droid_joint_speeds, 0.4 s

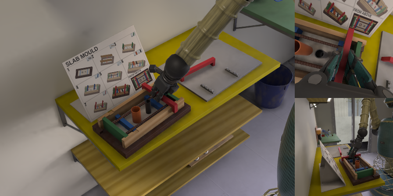R joints 150 -9 32 114 113 29 97, 696 76 83, 48 -7 -87, -14 -99 1, 16. Torso joints 403. Base. Camera -64 958 1141, 50 -54 -68, -77 -63 -7

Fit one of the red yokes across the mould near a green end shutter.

[-0.02, 0.00, 0.00, 0.00, -0.03, 0.00, 0.03, 1.00, 0.000, 0.000, 0.000, 0.000]
